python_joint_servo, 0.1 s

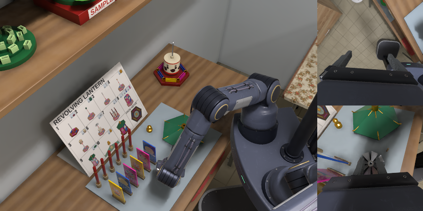R joints -37 77 -17 82 -29 69 -22, 422 -92 37, -20 -64 -75, -95 30 0, 34. L joints 13 4 -9 88 -18 82 -20, 373 429 374, 0 0 -100, 0 -100 0, 110. Torso joints 577. Base. Camera 603 616 1257, -11 -64 -76, -99 15 1
right.servo_j([-0.642, 1.342, -0.290, 1.429, -0.503, 1.207, -0.377])
right.gripper.move(0.034)
left.servo_j([0.224, 0.063, -0.153, 1.530, -0.319, 1.425, -0.349])
left.gripper.move(0.110)
torso.move(0.577)
base.move(0.000, 0.000, 0.000)

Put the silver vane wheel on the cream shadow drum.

right.gripper.move(0.003)
